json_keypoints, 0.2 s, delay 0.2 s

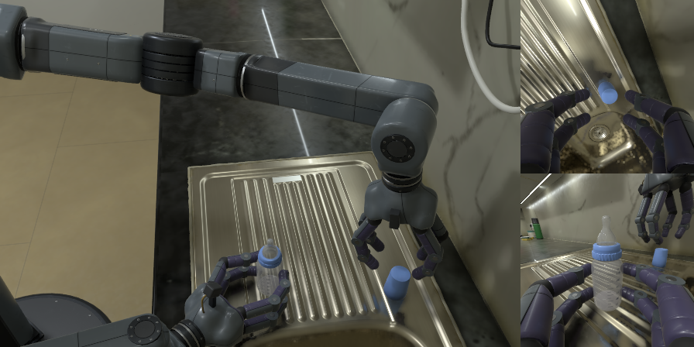R 629 363 39, 11 99 -9, 99 -11 0, 42, tips 22 -30 175, 22 31 175, -22 31 175, -22 -31 175. L 814 499 98, 16 4 -99, 96 24 16, 56, tips 22 37 176, 22 -38 176, -22 -38 176, -22 37 176. Camera 945 -70 785, -45 58 -68, 79 61 0
{"right": {"points": [616.3, 244.0, 49.8, 598.1, 366.1, 39.1, 659.8, 359.6, 39.1], "thumb": [22.4, -30.1, 175.1], "index": [22.1, 31.1, 175.0], "middle": [-22.1, 30.9, 175.0], "ring": [-22.1, -30.7, 175.1]}, "left": {"points": [795.5, 494.0, 216.9, 850.6, 507.9, 104.6, 777.8, 489.3, 92.4], "thumb": [22.2, 37.5, 176.0], "index": [22.1, -37.9, 176.3], "middle": [-22.1, -37.9, 175.6], "ring": [-22.1, 37.3, 175.8]}}

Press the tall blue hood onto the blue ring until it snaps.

{"right": {"points": [616.4, 244.0, 49.4, 605.5, 365.3, 38.7, 652.5, 360.4, 38.8], "thumb": [22.1, 0.5, 162.7], "index": [23.1, -11.5, 157.4], "middle": [-21.1, -12.1, 156.9], "ring": [-21.1, 13.3, 154.1]}, "left": {"points": [804.4, 498.1, 203.1, 859.7, 517.5, 91.7, 788.7, 493.4, 78.3], "thumb": [22.2, 38.2, 176.1], "index": [22.1, -38.1, 176.4], "middle": [-22.1, -38.2, 175.7], "ring": [-22.1, 37.6, 175.8]}}
